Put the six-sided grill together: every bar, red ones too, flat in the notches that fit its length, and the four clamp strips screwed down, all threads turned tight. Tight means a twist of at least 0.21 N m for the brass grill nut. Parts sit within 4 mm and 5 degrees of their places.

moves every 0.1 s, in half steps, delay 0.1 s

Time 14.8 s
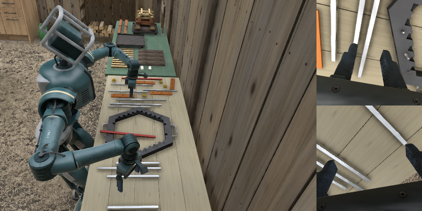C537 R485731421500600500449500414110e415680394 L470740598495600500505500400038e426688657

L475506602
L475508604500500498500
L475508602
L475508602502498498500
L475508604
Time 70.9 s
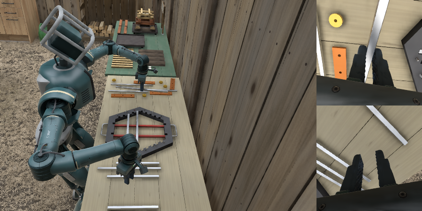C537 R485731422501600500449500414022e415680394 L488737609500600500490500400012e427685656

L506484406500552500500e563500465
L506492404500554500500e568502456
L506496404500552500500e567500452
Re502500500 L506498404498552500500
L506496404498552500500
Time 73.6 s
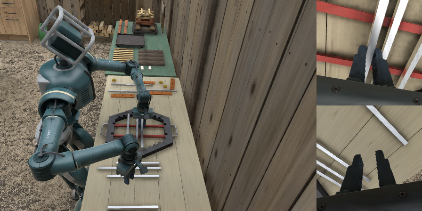C537 R485731421500600500449500414022e415680394 L493756535500600499400500494012e469696607

L500514500
L500514500
hold
hold
hold
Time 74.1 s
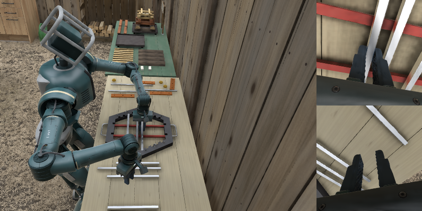C537 R485731421500600500449501414022e415680394 L493761535500600499400500494012e469698607

L500500500500500500510
L500500500500500500506
hold
hold
R505502507500510502514 L498488500
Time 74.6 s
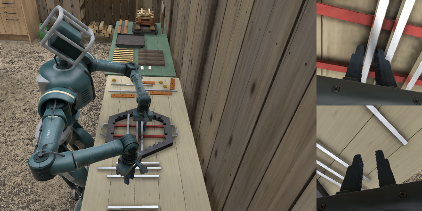C537 R485731421500600500449501414022e415680394 L493761535500600499400500494018e469698607

R514506520500530502500 L498464500
R523512537498552500500 L500438510
R531516551498570500500e546492510 L500420524e500480512
R534518559500582500500e555490515 L502420546500494500500e493454542
R537518561500586500500 L500436571500484500500
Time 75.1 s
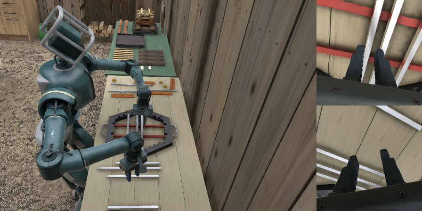C537 R489733429500600500422500438036e422679396 L493748538500600499400500494018e469694610

R537518561498586500500 L501456587500472500518
R537518561498586500500 L500476597500460502500
R537518561500584500500 L501490601500454502500
R537518561500584498500 L503500601500454502500
R537518561500586498500e556500533 L503506601500454500500
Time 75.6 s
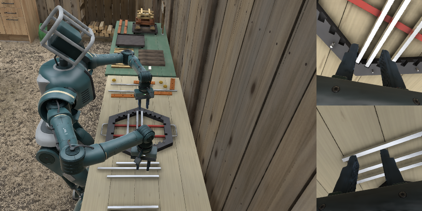C537 R500738446499600500401499513036e439679402 L493738562500600499406500465036e460687630

R537520561500586500500e557496539 L501508603502454500500
R537520561500586500500 L501508603502454500500
R536518559498586500500 L503508603500454502500
R534516557498582500500 L503508601500454500500e439494547
R531516553500576498500 L501512601500454500500e442488540
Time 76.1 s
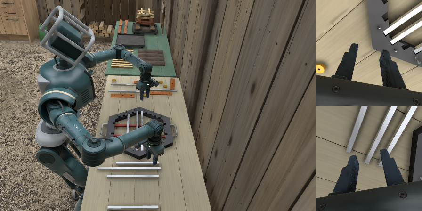C537 R510744463500600500442500581036e454679413 L493739590500600499430500428036e444687647

R528514546500566498500 L503512601500454500500
R522512535500550500500 L503512599500456500500
R514506524500532500500 L503514599500454500500
R506502509500514500500 L501514601500454502500
L502514597500456500500
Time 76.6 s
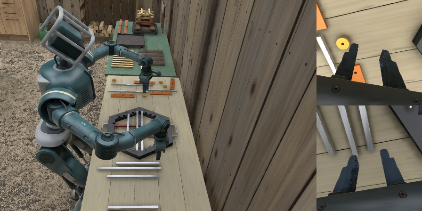C537 R516747474500600500492500600036e463681422 L494743618500600499468499405036e428686656

L503516591502458500500
L501514577502464500500
L502510560500474500500
L501506538500484500500
L500502514
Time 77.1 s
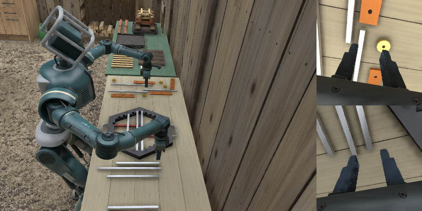C537 R517747474500600500493500600036e463681422 L494747641500600500503500400036e421686659

L500500502
hold
hold
R473510498500500498486
R447522497
